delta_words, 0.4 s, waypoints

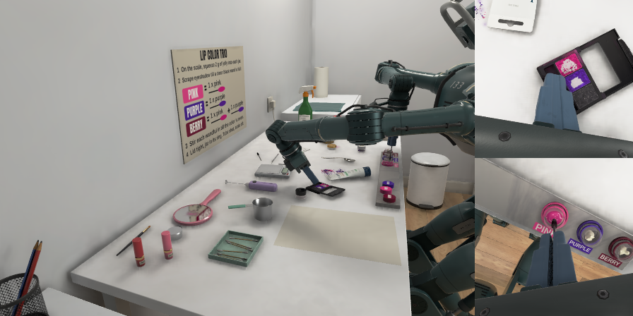R 542 358 1139, -6 100 -1, -27 0 96, 2. L 233 434 1007, 57 82 0, -1 0 -100, 0. Base. Camera 458, -2 32 95, 100 5 0

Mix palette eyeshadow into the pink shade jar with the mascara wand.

R left 9 down 1 away 1 tipaway 0 close 2 L right 1 down 7 near 1 tipaway 0 B500500500
